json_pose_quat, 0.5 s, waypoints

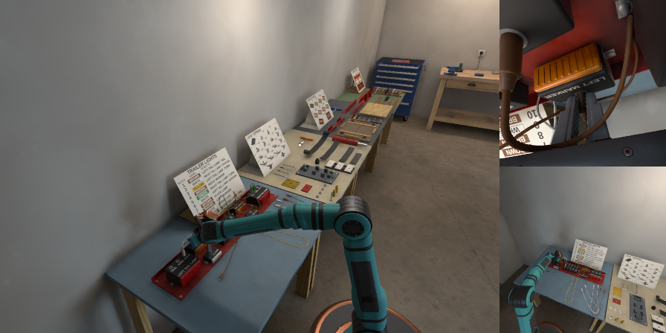R 820 -311 881, 47 -55 -70, 76 65 0, 11. Base. Camera 584 721 1859, -2 -87 -49, -100 4 -1
{"arm": {"position": [0.820, -0.311, 0.881], "rotation": [0.354, 0.385, 0.836, -0.163], "gripper": 0.011}, "base": [0.000, 0.000, 0.000]}

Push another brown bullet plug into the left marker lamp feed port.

{"arm": {"position": [0.819, -0.310, 0.883], "rotation": [0.354, 0.385, 0.837, -0.162], "gripper": 0.026}}
